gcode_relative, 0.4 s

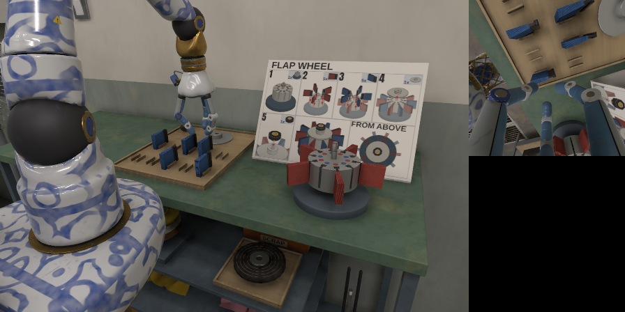R 435 -9 134, 2 -2 -100, 66 -75 2, 33, tips 0 -25 147, 21 12 146, -21 12 146. Base. Camera -208 -443 411, 80 42 -43, 45 -89 -5

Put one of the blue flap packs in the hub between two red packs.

G91 G1 X-20.9 Y87.4 Z-42.2 A1.1 B0.3 C-30.4 S32.5
